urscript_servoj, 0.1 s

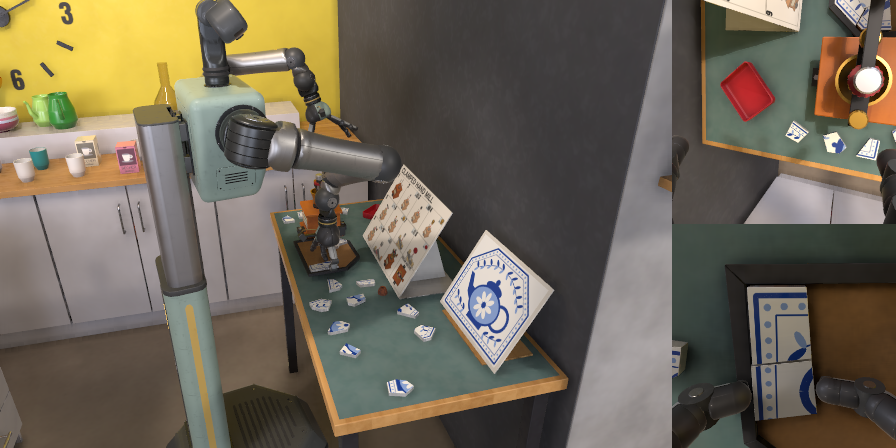R joints 74 4 -114 100 -68 -19 98, 346 26 21, -1 0 -100, 5 100 0, 40, tips 0 -30 129, 23 103 129, 0 28 131, -23 103 129. L joints 121 78 -112 119 -74 8 122, 493 358 325, 28 -21 -94, -93 16 -32, 126, tips 0 76 145, 23 -103 129, 0 -74 147, -23 -103 129. Torso joints 831. Base. Camera -192 -1390 903, 33 83 -44, 92 -38 -3
servoj([1.2950, 0.0707, -1.9879, 1.7413, -1.1806, -0.3320, 1.7109]) # right
rq_move(174) # right
set_thumb([0.000, -0.030, 0.129]) # right
set_index([0.023, 0.103, 0.129]) # right
set_middle([0.000, 0.028, 0.131]) # right
set_ring([-0.023, 0.103, 0.129]) # right
servoj([2.1189, 1.3649, -1.9529, 2.0814, -1.2885, 0.1400, 2.1224]) # left
rq_move(0) # left
set_thumb([0.000, 0.076, 0.145]) # left
set_index([0.023, -0.103, 0.129]) # left
set_middle([0.000, -0.074, 0.147]) # left
set_ring([-0.023, -0.103, 0.129]) # left
set_torso([0.831])
set_base([0.000, 0.000, 0.0000])

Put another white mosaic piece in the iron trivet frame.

servoj([1.3025, 0.0814, -1.9803, 1.7611, -1.1917, -0.3298, 1.7283]) # right
rq_move(167) # right
set_thumb([0.000, -0.032, 0.129]) # right
set_middle([0.000, 0.031, 0.131]) # right
set_base([0.000, 0.000, 0.0002])
